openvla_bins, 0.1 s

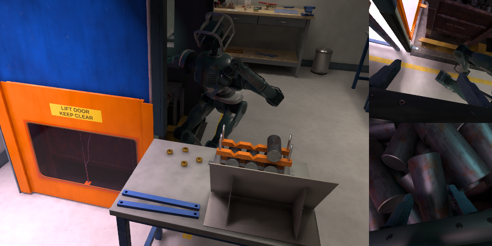R -567 -106 2549, -47 78 41, 46 -17 87, 70. L 175 -186 1788, -53 67 52, 24 -47 85, 110. Base. Camera 1621, 3 -87 -49

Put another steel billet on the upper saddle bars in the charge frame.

126 132 130 128 128 128 162 128 128 128 128 128 128 255 128 128 128
